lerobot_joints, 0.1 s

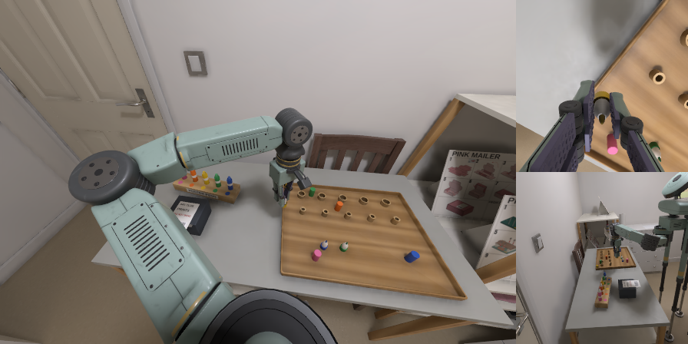R joints -62 103 75 124 70 94 78, 602 -23 149, 0 -1 -100, 61 -79 1, 15. Torso joints 605. Base. Camera 239 11 582, 73 10 -67, 13 -99 0
{"j1.pos": -61.7, "j2.pos": 103.5, "j3.pos": 75.2, "j4.pos": 124.2, "j5.pos": 70.2, "j6.pos": 93.8, "j7.pos": 77.6, "grip.pos": 13, "t1.pos": 605.4, "forward.pos": 0.0, "left.pos": 0.0, "turn_left.pos": 0.0}

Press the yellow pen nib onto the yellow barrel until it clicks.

{"j1.pos": -66.7, "j2.pos": 103.4, "j3.pos": 75.4, "j4.pos": 119.9, "j5.pos": 70.9, "j6.pos": 95.6, "j7.pos": 79.4, "grip.pos": 7, "t1.pos": 605.4, "forward.pos": 0.0, "left.pos": 0.1, "turn_left.pos": 0.0}
